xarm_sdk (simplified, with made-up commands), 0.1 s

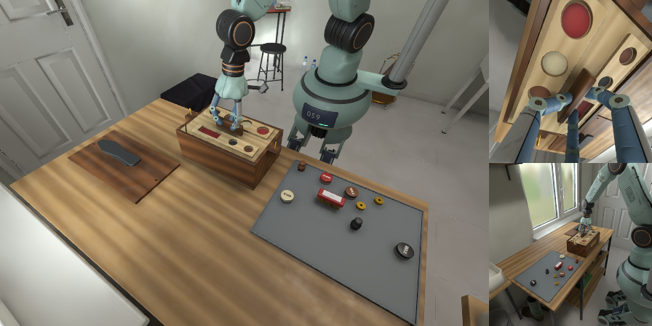R 423 -193 153, 9 -4 -99, 100 1 9, 27, tips 0 -5 145, 23 19 148, -23 19 147. Base. Camera 888 145 561, -59 -36 -72, -53 85 1
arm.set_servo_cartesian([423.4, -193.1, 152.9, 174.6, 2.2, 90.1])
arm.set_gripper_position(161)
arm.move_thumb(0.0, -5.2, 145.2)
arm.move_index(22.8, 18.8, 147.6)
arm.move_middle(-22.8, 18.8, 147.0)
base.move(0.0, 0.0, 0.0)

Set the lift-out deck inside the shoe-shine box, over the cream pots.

arm.set_servo_cartesian([423.7, -193.7, 150.6, 173.7, 1.7, 90.2])
arm.set_gripper_position(73)
arm.move_thumb(0.0, 6.9, 137.7)
arm.move_index(21.7, 11.9, 146.7)
arm.move_middle(-22.7, 13.2, 146.8)
base.move(-0.1, 0.1, 0.0)
